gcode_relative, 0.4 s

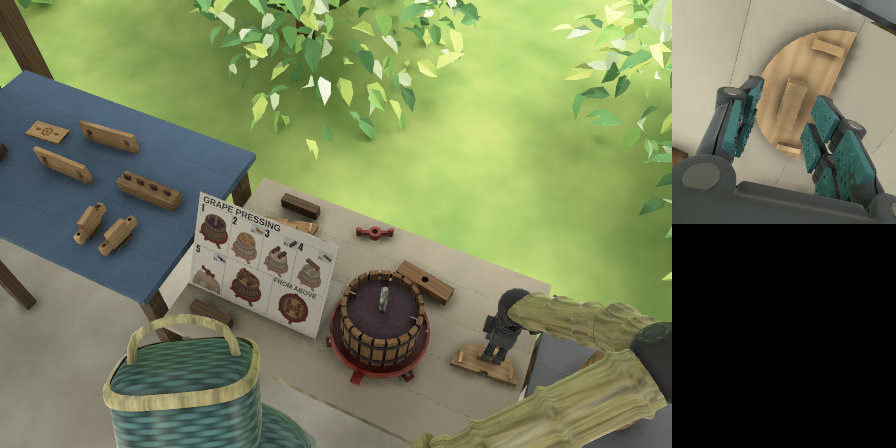R 553 -521 819, 1 1 -100, -98 21 -1, 49. Base. Camera -107 -193 2207, 58 8 -81, 14 -99 0

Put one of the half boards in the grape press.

G91 G1 X-7.7 Y4.7 Z-14.0 A0.0 B0.0 C-0.2 S48.5
